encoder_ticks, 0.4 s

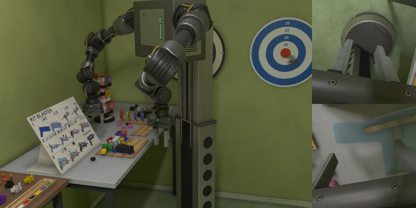R joints 38 68 -94 104 -40 -28 67, 273 -457 92, 0 0 -100, 72 -69 0, 95. L joints 68 34 -124 133 -65 -45 29, 249 249 181, 0 0 -100, 42 -91 0, 37. Torso joints 931. Base. Camera 992 1447 716, -50 -83 -25, -85 52 -3
2482,2823,978,3228,1595,1732,2809,95,2816,2438,636,3558,1304,1541,2380,37,931,0,0,2048

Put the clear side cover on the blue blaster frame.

2485,2819,994,3045,1624,1872,2671,95,2816,2438,636,3558,1304,1541,2380,37,931,0,0,2048
